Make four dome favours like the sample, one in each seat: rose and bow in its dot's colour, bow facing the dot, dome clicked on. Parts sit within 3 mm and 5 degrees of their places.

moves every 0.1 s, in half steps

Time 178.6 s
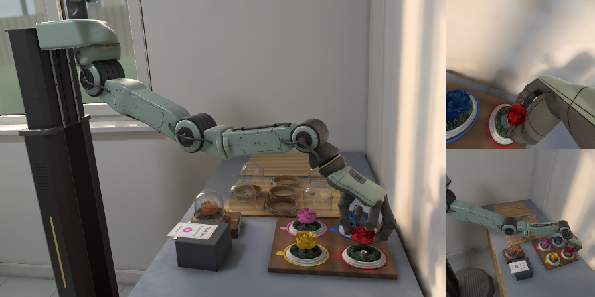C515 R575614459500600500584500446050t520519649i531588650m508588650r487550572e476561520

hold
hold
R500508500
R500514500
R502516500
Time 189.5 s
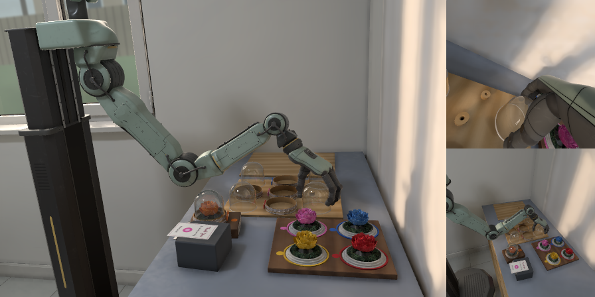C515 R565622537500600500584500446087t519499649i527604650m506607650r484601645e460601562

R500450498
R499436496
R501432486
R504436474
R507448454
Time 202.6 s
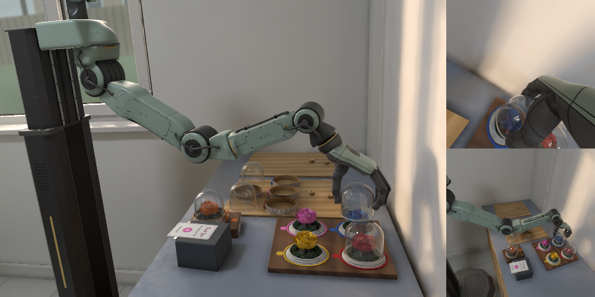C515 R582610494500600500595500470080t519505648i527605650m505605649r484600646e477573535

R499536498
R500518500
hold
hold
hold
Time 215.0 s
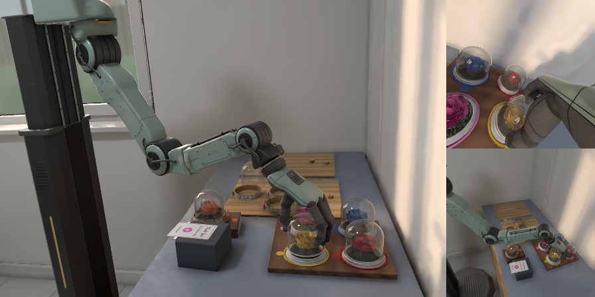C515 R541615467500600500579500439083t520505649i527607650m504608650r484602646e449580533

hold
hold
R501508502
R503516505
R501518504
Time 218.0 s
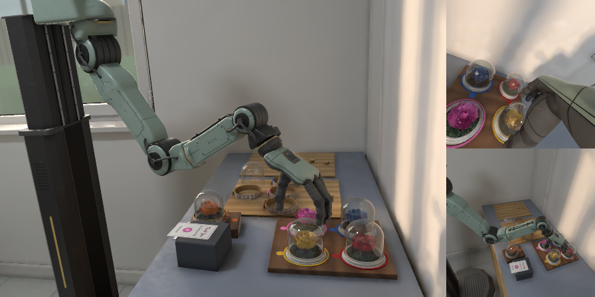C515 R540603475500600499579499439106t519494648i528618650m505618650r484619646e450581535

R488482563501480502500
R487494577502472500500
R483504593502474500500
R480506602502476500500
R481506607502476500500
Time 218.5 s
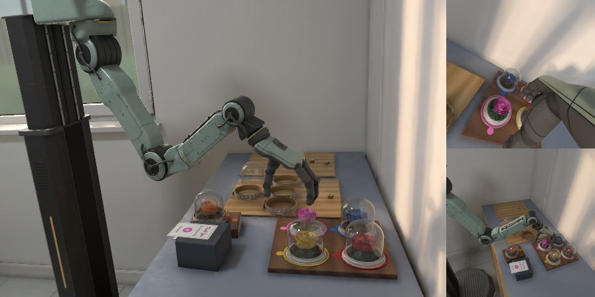C515 R536602496501600500590499457106t519494648i528618650m505618650r484619646e444588544

R481506607501476502500
R479506606501476502500
R481506607502474500500
R482506605502474500500
R482504605502476500500
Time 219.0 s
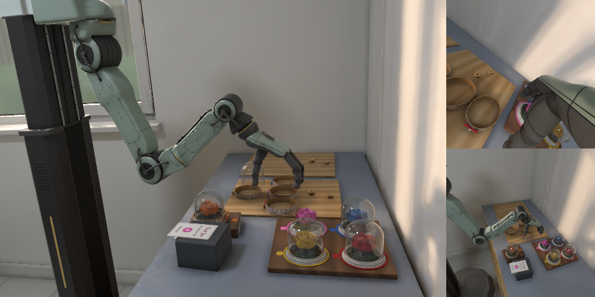C515 R531603527501600499598499481106t519494648i528618650m505618650r484619646e436595556

R481506607501476502500
R479506606501476502500
R479506606502476500500
R481506607502476500500
R482506605502476500500
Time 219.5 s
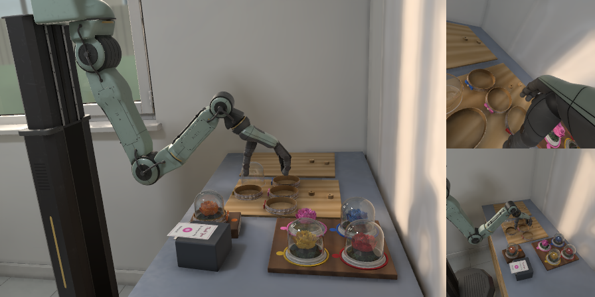C515 R525604557500600499600500504106t519494648i528618650m505618650r484619646e429599566

R482504605502476500500
R482504605502476500500
R480504604502476500500
R480506604502476500500
R483504601502476500500
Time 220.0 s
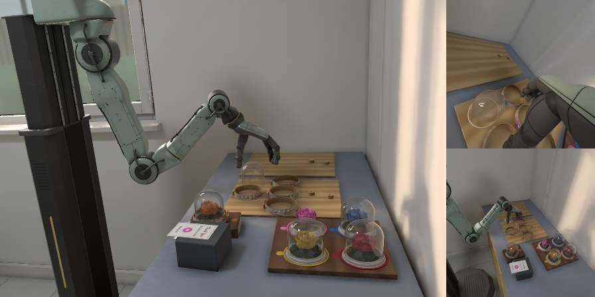C515 R520605586500600499596500526106t519494648i528618650m505618650r484619646e424600573

R483504593502478500500
R485504575502484500500
R491502551502488500500
R495502528
hold
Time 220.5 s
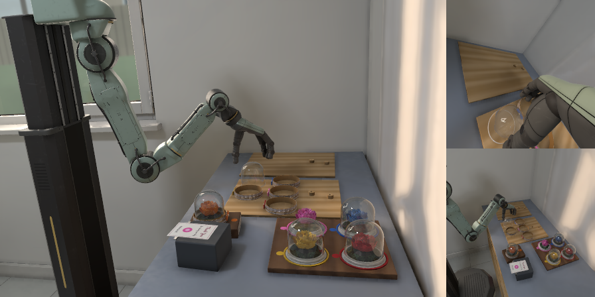C515 R517606601500600500593500537106t519494648i528618650m505618650r484619646e423601577

hold
R500502500
R502510500
R502522500
R500538498
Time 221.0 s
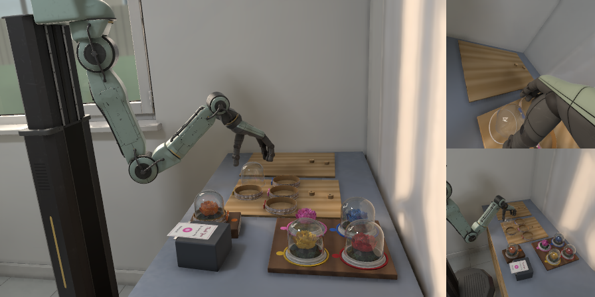C515 R518609601500600500593500537106t519494648i528618650m505618650r484619646e422601576

R500548498
R500550500
R500544500
R498536500
R498526500
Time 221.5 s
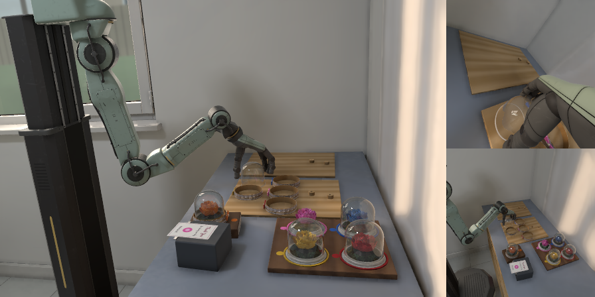C515 R517621601500600500593500537106t519494648i528618650m505618650r484619646e415602575

R500514500
hold
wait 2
Rt500505500i499496500m500497500r500497500
Rt500506500i499495500m500495500r500496500
Rt500506500i500495500m500495500r500496500
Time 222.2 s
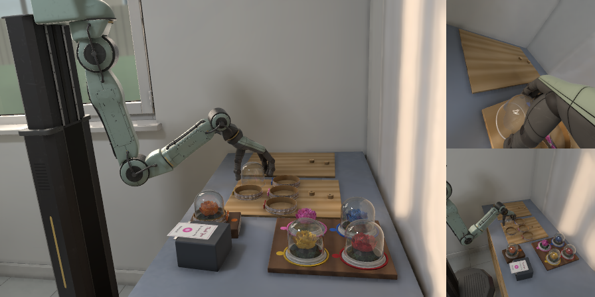C515 R518623601500600500593500537096t519499648i527614650m505615650r484615646e414602575

Rt500506500i500495500m500495500r500496500
Rt500506500i500495500m500495500r500496500
Rt500506500i500495500m500495500r500496500
Rt500506500i500495500m500495500r500496500
Rt500502500i500499500m499500500r500495500
Rt500506501i500498501m500499500r500494500
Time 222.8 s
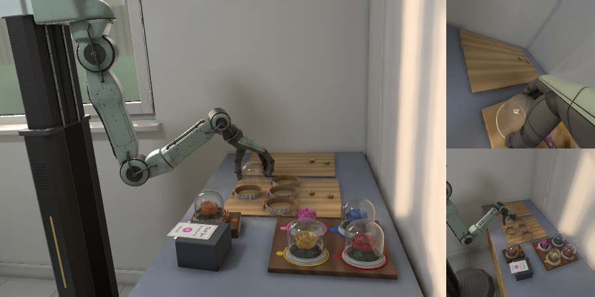C515 R518623601500600500593500537085t519504648i527608650m505609650r484609646e414602575

Rt500507501i500497501
Ri500496500m500498500
Ri500495500
R500492500i500496500
R500476498m500498500
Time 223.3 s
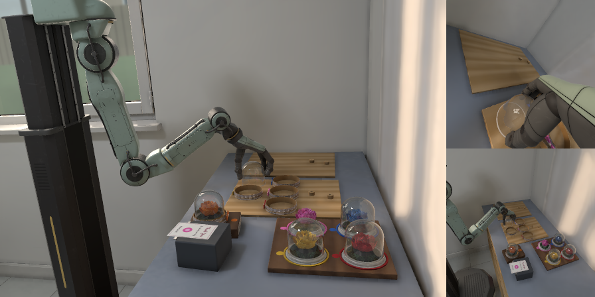C515 R517621601500600500593500537084t519506649i527608650m505609650r484604646e415602575

R502458490
R507446479
R513448466500504500500
R514462452500514502500
R521474435500522502500
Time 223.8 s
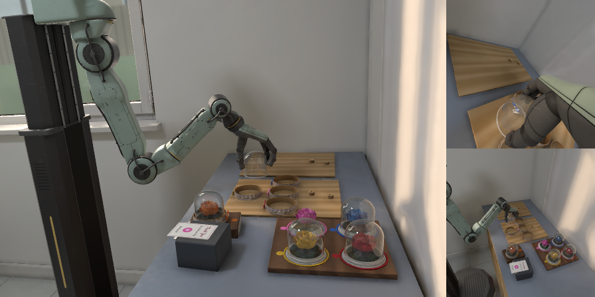C515 R520609592500600500595500531083t519506649i527608650m505609650r484604646e422601575

R527480416500524500500
R531484403500524500500
R530486396498526500500
R532486397498526500500
R532486399498526500500
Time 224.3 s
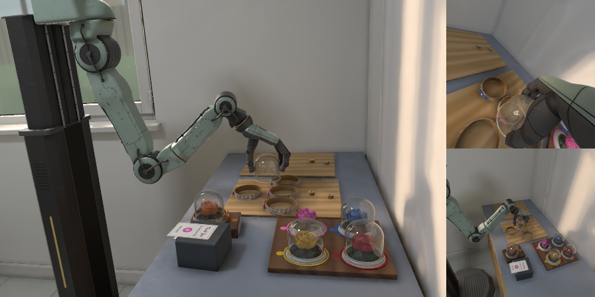C515 R528605567500600501600500509082t519507649i527608650m505609650r484604646e430599569

R532484399498526500500
R532484399498526500500
R532486399498524500500
R532486399498524500500
R532486399498526500500
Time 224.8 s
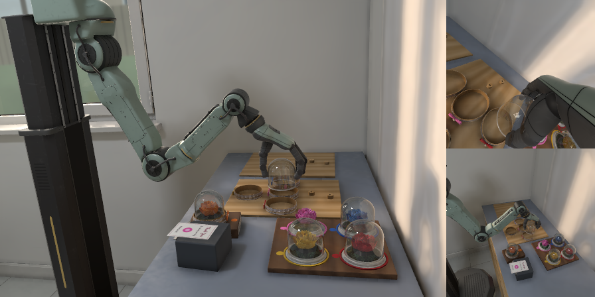C515 R538601536500600501598500483082t519507649i527608650m505609650r484604646e440594560

R532486399498526500500
R531484401498526500500
R532486399498528500500
R528492412498526500500
R521500433499524498500
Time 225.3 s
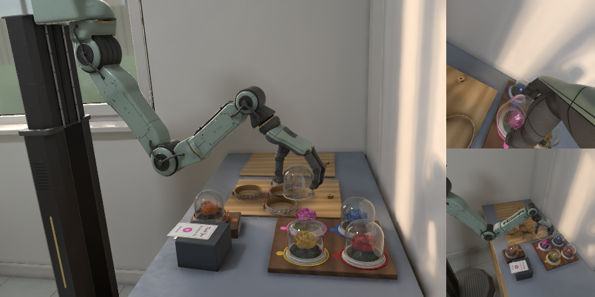C515 R546598509499600501591501459082t519507649i527607650m505609650r484604646e450586549

R517516451499518498500
R515534458
R512548468498502500500
R507560481
R502558492
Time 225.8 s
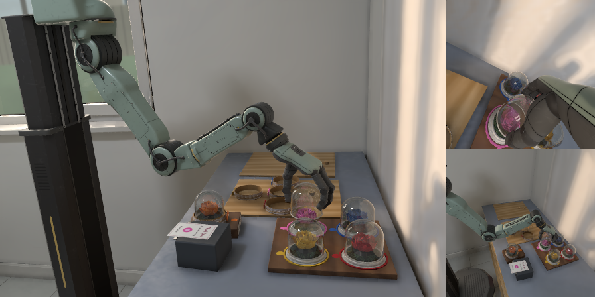C515 R548610500499600501588501453082t519507649i527608650m505609650r484604646e450585546

R500546500
R500530502
R500514502
hold
hold
hold
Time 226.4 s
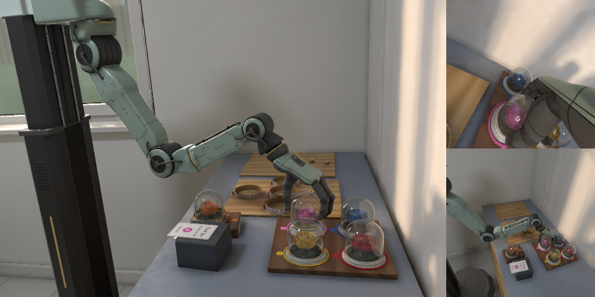C515 R548615500500600500588500453085t519505649i527608650m505609650r484604646e448587547

R501508502
R501518502
R501520502
R500516502
hold
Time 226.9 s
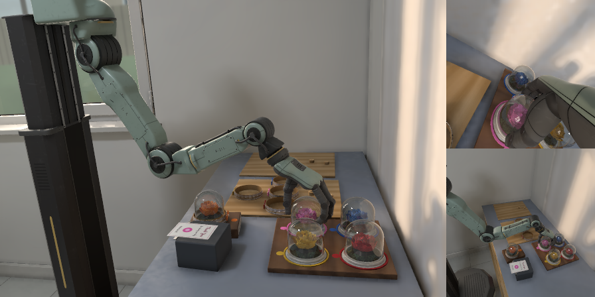C515 R549619501500600500588500453085t519505649i527609650m505609650r484604646e447588548

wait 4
Rt500506500i499496500m501498500
Rt500502500i500498500m500499500
Rt500499500i500501500m500501500
R500502500r500501500
Rt500499500i500501500m500501500r500502500
Rt500499500i500501500m500501500
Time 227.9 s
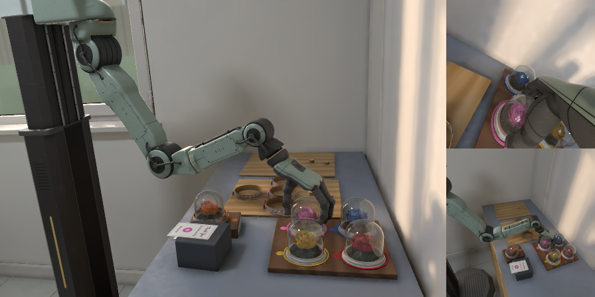C515 R549619501500600500588500453088t519503649i527610650m505611650r484605646e447588548

Rt500498500i500503500m500503500r500503500
Rt500494500i500506500m500506500r500507500
Rt500492500i500507500m500507500r500512500
hold
hold
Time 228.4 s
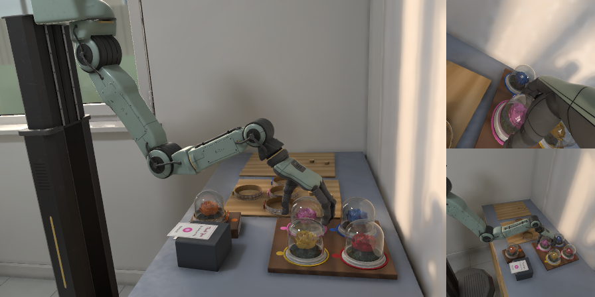C515 R549619501500600500588500453105t519495649i527618650m505618650r484618646e447588548

Rt501499500
hold
R500490500
R500476500
R500454500
R500436500
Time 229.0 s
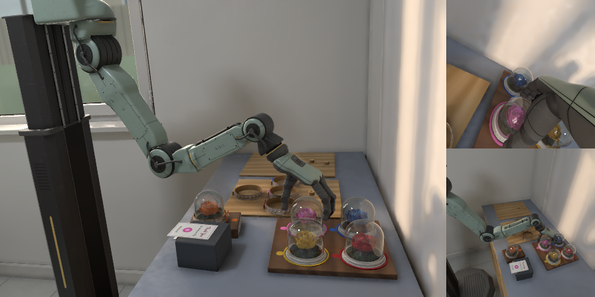C515 R549614501500600500588500453105t520494649i527618650m505618650r484618646e448587548

R500426498
R500424500
R500438500
R500458500
R500478498
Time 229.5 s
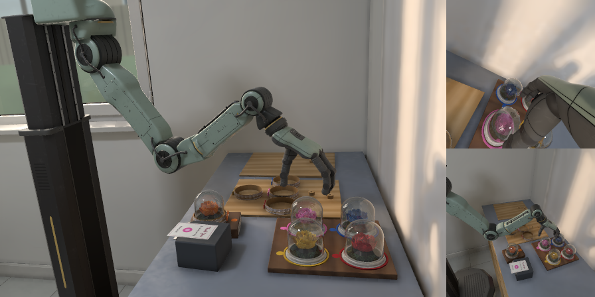C515 R549596500500600500588500453105t520494649i527618650m505618650r484618646e454582545

hold
hold
hold
Rt513508502i500507498m500502500r500501500
Rt549536497i502520493m500516499r499508498
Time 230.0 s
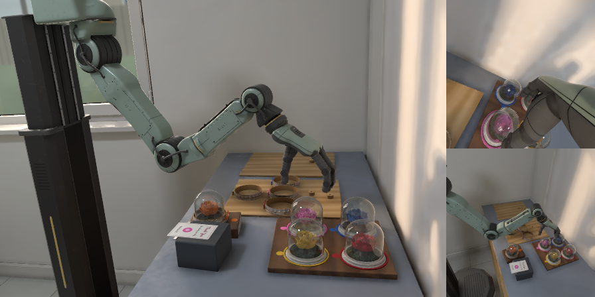C515 R549595500500600500588500453105t523496649i527620650m505619650r484618646e454582544

Rt568569479i505541478m500541491r497526493
Rt552593455i506540474m501552480r496536486
Rt503594444m501543476r495541477
Rt481562460m501520485r496528480
Rt483529480i501506493m500508492r498510492
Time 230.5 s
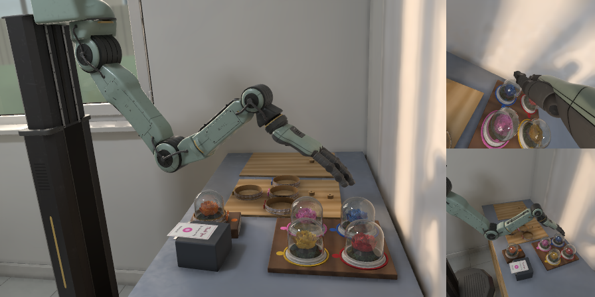C515 R549595500500600500588500453040t581614595i534666622m506679627r478668623e454582544

Rt492507495i498495505m500497502r500499500
Rt496489508i490464526m499465520r501478515
Rt488471515i489423534m499402514r504426519
Rt477455513i493410521m502387473r507390483
Rt463447498i498432504m503418444r507410443
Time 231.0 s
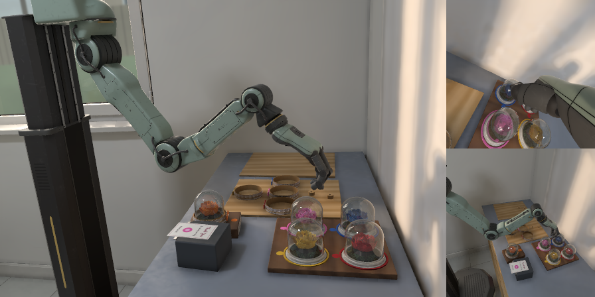C515 R549595500500600500588500453000t554586606i522581654m506566624r484568627e454582544

Rt468461492m503470452r504458442
Rt482479493i500491498m501494480
Rt489492497i501496499m500499494r500500492
Rt495498497i501495499
R498502500499500496500t498498498m500500499
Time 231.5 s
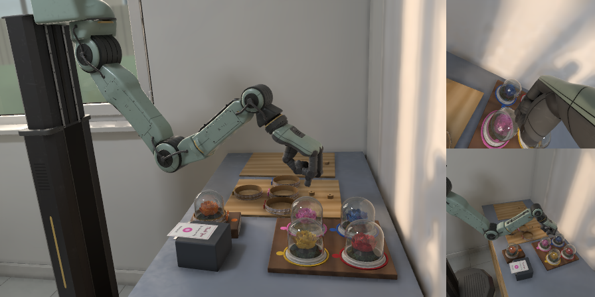C515 R549595500500600500588500453000t529554598i523560650m508552590r486548581e454582544

R496502499496500491500t499499498i500498499
R494506500491500485500
R494508500487500478500
R492512500486500474500
R492514498486500474500
